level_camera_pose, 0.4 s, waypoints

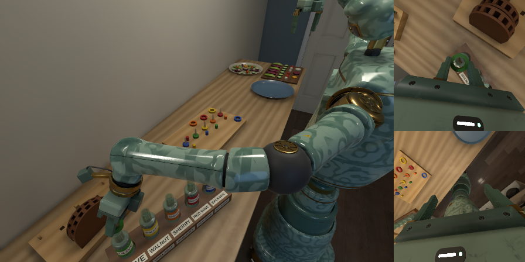R 496 191 1016, 0 100 0, 93 0 36, 110. L -213 472 243, -35 91 -21, 15 28 95, 38. Base. Camera 653, -1 61 79, 100 2 0
R624548504500600500593500536110 L447618311465591479515528595038 B500500500

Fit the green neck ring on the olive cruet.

R624548504500600499593500536110 L447619311465591479515528595028 B500499500
